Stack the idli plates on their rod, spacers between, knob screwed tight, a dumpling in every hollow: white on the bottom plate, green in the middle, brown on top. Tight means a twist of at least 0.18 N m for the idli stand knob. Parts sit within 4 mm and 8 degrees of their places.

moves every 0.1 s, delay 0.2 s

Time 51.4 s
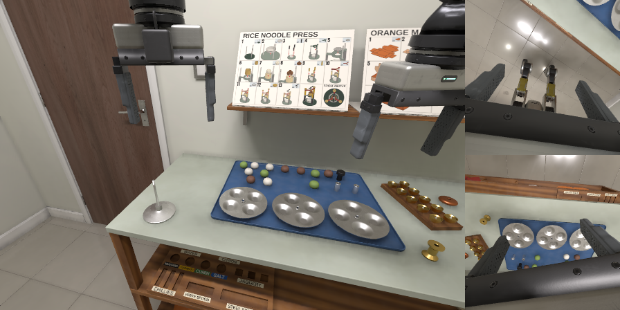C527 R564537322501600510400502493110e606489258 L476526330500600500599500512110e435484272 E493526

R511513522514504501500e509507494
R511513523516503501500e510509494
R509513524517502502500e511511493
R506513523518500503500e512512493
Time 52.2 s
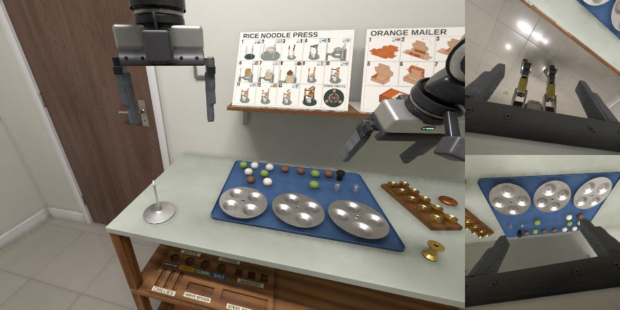C527 R571549341497585552400497500110e614497253 L476526330500600500599500512110e435484272 E493526

R479500514521488507500e511517496
R479492516522486505500e508515500
R480485517522484502500e506513502
R482477515524483501500e506513500
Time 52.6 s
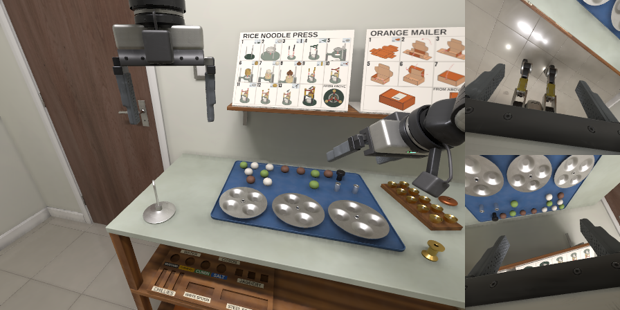C527 R565551348481566573402488484110e619504251 L476526330500600500599500512110e435484272 E493526

R486465510527483500500e509516494
R490453503530482499500e511520489
R492450494532481497500e512524486
R490455486532479495500
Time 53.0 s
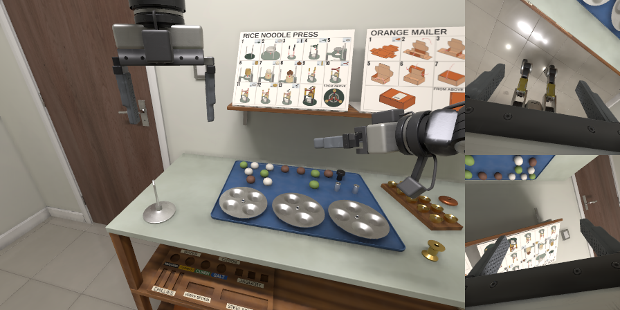C527 R557541354460536584409497458110e622509250 L476526330500600500599500512110e436484271 E493526

R485463478530478493500
R482473472528477491500e509529494
R480485467527476488500e507531499
R479498465525476485500e505530503
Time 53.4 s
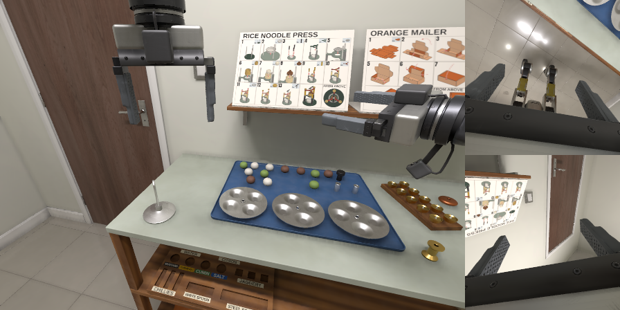C527 R553522348435502576427528437110e626519245 L476526330500600500599500512110e435484272 E493526

R479508464523477483500e503527506
R480518465520477481500e501524510
R482527467518477478500
R485534471517478476500
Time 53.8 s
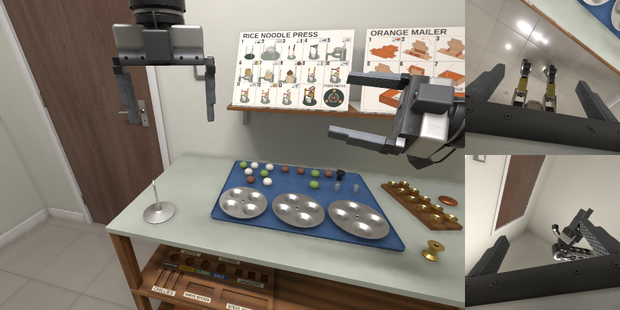C527 R544520333412494548460564434110e629532246 L476526330500600500599500512110e435484272 E493526

R490539476516480475500e498519517
R495543481514481474500e496514517 Le499499500
R500544486512483472500e496510519
R505543492511485471500e494509521
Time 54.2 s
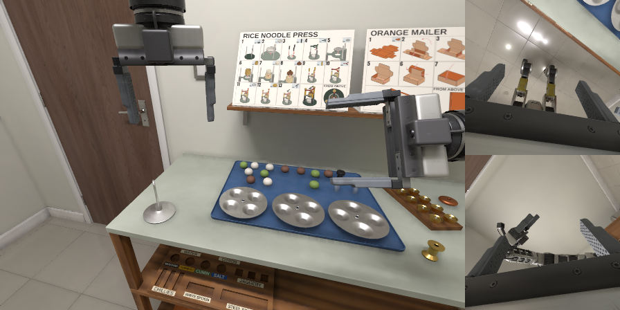C527 R537534321403518518507586449110e628541252 L476526330500600500599500512110e435484272 E493526

R510541498510487471500e494507520
R515537502510489471500e493505520
R518533506509492471500e492504520
R521527510508494472500e493500518
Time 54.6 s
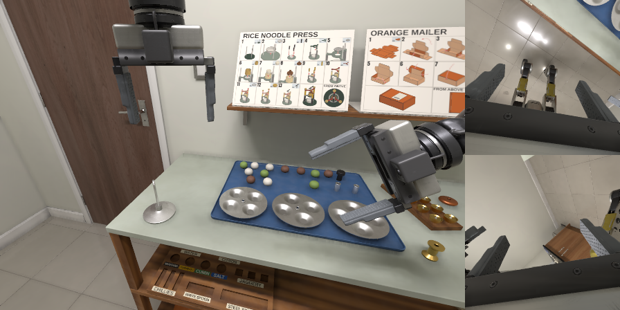C527 R539552317417555503552580470110e626544260 L476526330500600500599500512110e435484272 E493526

R523521512507495474500e492497518
R524515514507497475500e492496517
R523510514507498476500e493496515
R523505514506499478500e493495514
